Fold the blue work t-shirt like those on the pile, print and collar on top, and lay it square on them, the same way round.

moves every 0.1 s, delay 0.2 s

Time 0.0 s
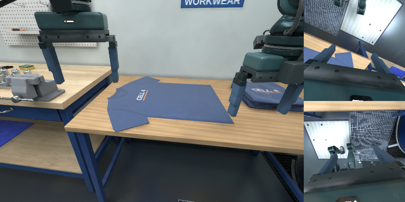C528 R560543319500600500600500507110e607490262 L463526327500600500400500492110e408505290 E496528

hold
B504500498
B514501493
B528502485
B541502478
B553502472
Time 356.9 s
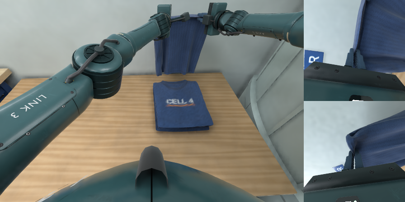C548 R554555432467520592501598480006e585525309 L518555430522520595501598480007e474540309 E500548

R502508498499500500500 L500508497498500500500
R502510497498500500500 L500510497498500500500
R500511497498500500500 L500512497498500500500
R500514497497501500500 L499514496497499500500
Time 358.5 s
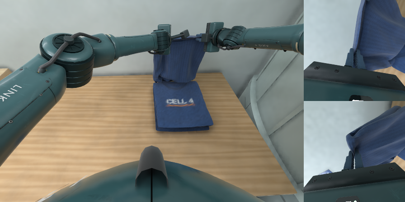C548 R554575421467539586502591459006e592526306 L518575419523539589503591459007e457537315 E500548

R501511484495500499500 L501511484495500500500
R502512484495500500500 L501512484495499500500
R502513484495500500500 L501512484495499500500
R501512484495500500500 L501512484495500500500
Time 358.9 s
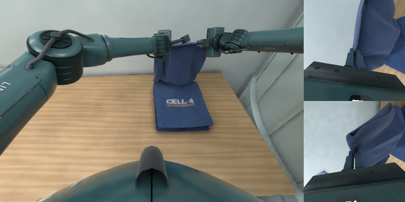C548 R555580414468546583503588453006e596525303 L519580412523546586503588453007e453536316 E500548

R500513484495500500500 L500512484495500500500
R501513484495500500500 L501513484495500500500
R501514483495500499500e512508493 L501513484495500500500
R501514483495500499500e513510492 L501514483495500500500
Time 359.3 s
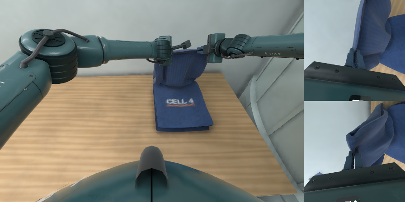C548 R555584408467550580503585447006e600526302 L519584406523551583503585447006e450536316 E500548

R501513484495500500500e511509493 L501512484495500500500
R500508490e506502495 L501508490
R500503496e502499498
Re500499500 L500501499
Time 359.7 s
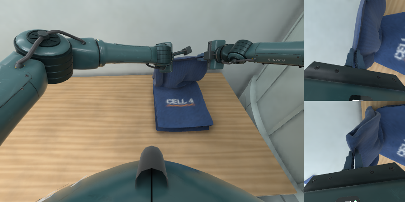C548 R555590402468556576503581442005e604529299 L520590400523556580503581442006e448537316 E500548

hold
hold
hold
hold
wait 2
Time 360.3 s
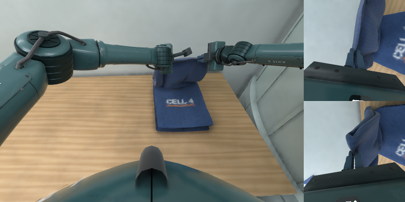C548 R555590401468556576503581442005e605529298 L520590399523556579503581442006e447537316 E500548

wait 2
Re496492502
Re491485505
Re490482504
R500499500
Re492488503
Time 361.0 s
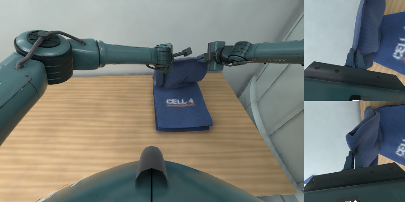C548 R555590401467556576503581442005e602524299 L520590399523556579503581442006e448537316 E500548

hold
Re493491503
hold
hold
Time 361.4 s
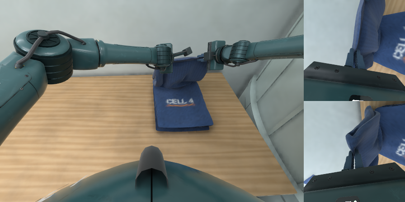C548 R555590401468556576503581442005e600521300 L520590399523556579503581442006e448537316 E500548

hold
hold
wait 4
R501506493498500499500 L500506493498500500500
R501512486496500499500 L501512486496500500500
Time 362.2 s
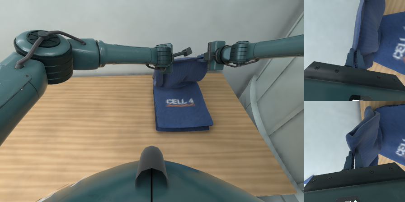C548 R555590401468556576503581442005e599520301 L520590399523556579503581442006e447537316 E500548

R501515482495501500500 L501515482495500500500
R501516481494501500500e507501495 L501515481494500500500
R501517480494500500500e508503495 L501517480494500499500
R501517481495500499500e508504495 L501517481494500499500
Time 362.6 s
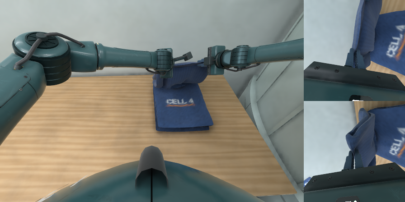C548 R556595396468560573503578437005e601520300 L520595394523560576503578437006e446538316 E500548

R501517481495500500500e508505495 L501517481495500500500
R501517481494500500500e509507494 L501516481495500500500
R502517481494500500500e510510494 L501517481495500500500
R501517482495500499500e510512494 L501516482495499500500
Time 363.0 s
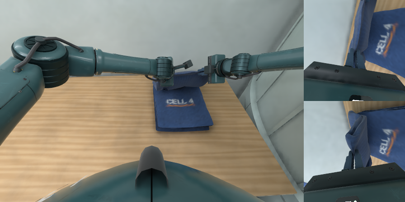C548 R556602388468566569503573432005e604522297 L521602386524566571504573432006e444539316 E500548

R501516482496500499500e510511493 L501516482495500500500
R501516483496500500500e510514493 L501516483496500500500
R501516483496500500500e510513492 L501515484496500500500
R501516484496500500500e510516492 L502515484496500500500
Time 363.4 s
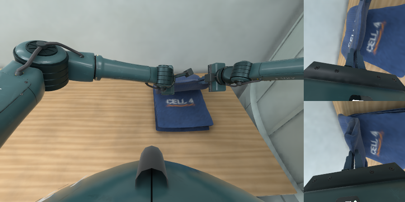C548 R556609380469571564504568427005e610528294 L521609378524571566504567426006e443542316 E500548

R501515484496500500500e509515492 L501515484496500500500
R501514485497500500500e509514492 L501514485497500500500e502504500
R501516484497500499500e507511493 L501515485497500500500
R501514485497500499500e505508496 L501514485497500500500
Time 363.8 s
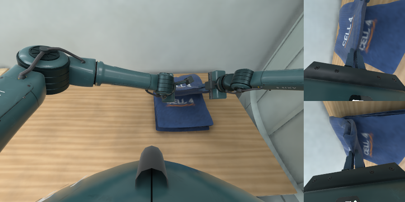C548 R557615373469574560504564423005e614534290 L522615371524574563504564423006e443544316 E500548

R500514486497500500500 L501515485497500500500
R500514486497500500500 L501514486497500500500
R501514487497500500500 L501513487
R501514486497500500500 L501513487498500500500
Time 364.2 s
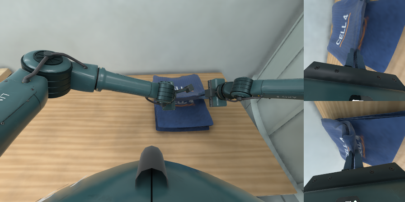C548 R557621367469576557505561421005e615538288 L522621365524577560505560421006e443547316 E500548

R501513487497500500500 L501513487497500500500
R501512489497500500500 L501511488497500500500
R500507493 L500507492
R500502497
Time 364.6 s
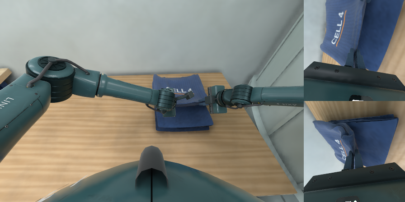C548 R557626362469578554505558419005e616540287 L522626361524578557505558419006e443550315 E500548

hold
hold
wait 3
R500504496499500499500 L500503496499500500500
R500508493498500499500 L500507493498500500500
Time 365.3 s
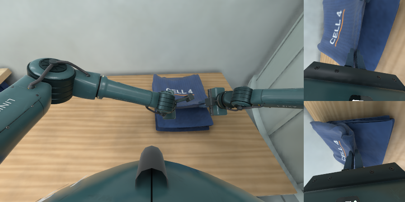C548 R557627361469579553505557418005e617541287 L522627359524579557505558418006e443551315 E500548

R500510491498500500500 L500510491498500500500
R500509492498500500500 L500509491498500500500
R500509492498500500500 L500509491498500500500
R499508492498500500500 L500509492498500500500
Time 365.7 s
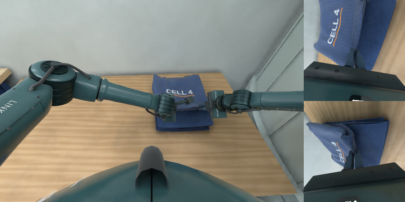C548 R557630359469580552505556417005e617542287 L522630357524580555505556417006e443552315 E500548

R499508492498500500500 L500508492498500500500
R500507493498500500500 L500507493498500500500
R501507493 L499506493
R501506493498500500500 L499506494498500500500
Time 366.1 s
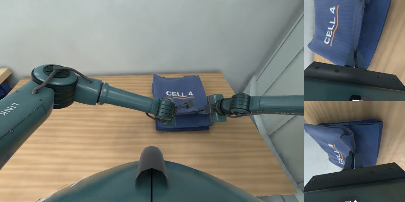C548 R557633355469581550505554416005e617544286 L523633353524581553505554416006e443554314 E500548

R500506494 L500506494
R500506495498500500500 L500506494
R500506495 L500506494499500500500
R500505494498500499500 L500505494498500500500
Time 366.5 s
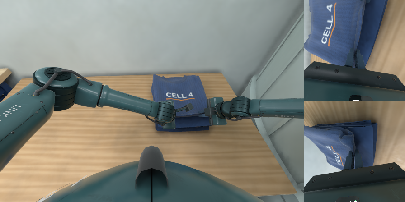C548 R557636353469582548505552415005e617545285 L522636351525582551505552415006e443556314 E500548

R500505494 L500504495
R500505495 L500504496
R501504496 L500503497499500500500
R501504497498501500500
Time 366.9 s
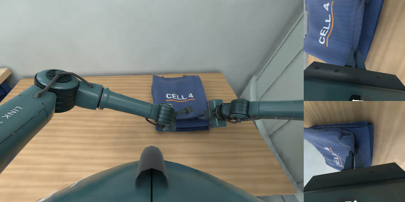C548 R557638351470583547505551414006e618546285 L522638349525583550505551414007e443557314 E500548

hold
hold
R501503496498500500500 L500501498499500500500
R501503495497500500500 L500501497498500500500
R501503494 L500501496497500500500
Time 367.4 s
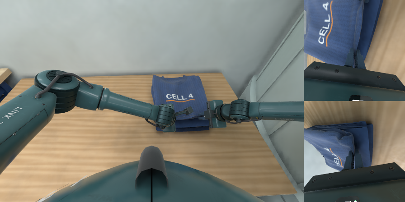C548 R557638351470583547505551414006e618546285 L523638349525583550505551414007e443558314 E500548

R500504494497500499500 L500501496
R501504494496500499500 L500501496498500500500
R501504494e500500500 L500501496498500500500
Re501503498 L500501497
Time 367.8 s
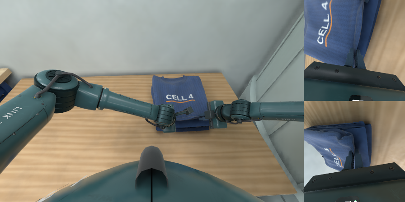C548 R557638350470584546505549413006e618545285 L523638347525584548505549413007e443557314 E500548

hold
hold
hold
hold
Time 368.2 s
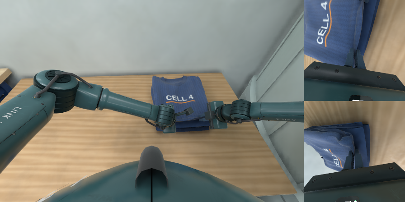C548 R557638349470584545505548413006e618546284 L523639347525585547505548412007e443557314 E500548

R500503497498500500514 L500501499499500500503
R500503497497501499500 L500501499498500499513
R500502498497501499500 L500499500498500499500
R500498500498500499512 L500498501498500499511
R500497500498500499500 L500497500
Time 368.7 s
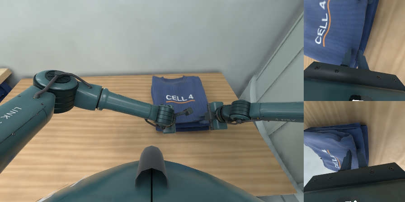C548 R557639348471585543505546412020e618546284 L522639346526585546505546411020e442558313 E500548

R500497499498500499500 L500497499498501499500e498495501
R500497496496501498500 L500497496497501499500e498492502
R500497493494501497500 L500496494496501498500e495495501
R499496489493501497500e500495501 L499496489495501497500e493496501
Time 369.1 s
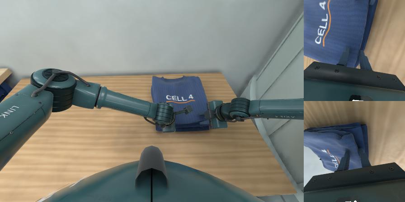C548 R557638347473588540505543410030e617544286 L522638345527586543505543410030e442556314 E500548

R499495486493501497500 L498495486494501497500e489498500
R499494485493501497505 L497494486494501498505e491495501
R499491488493502496506 L497491487494501498500e490493501
R496488491492502495500 L492488490494500499500
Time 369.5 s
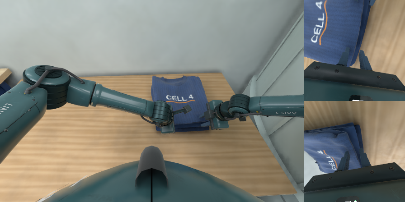C548 R557636342477592531506534406035e617542286 L522636340531588535505536407035e438554314 E500548

R493484494493501495504 L487484491494500501505
R489479495493501494500 L480480493494500502500
R488476495493501494504 L476476493494499502504
R487476496493501494500 L474476494494499502500
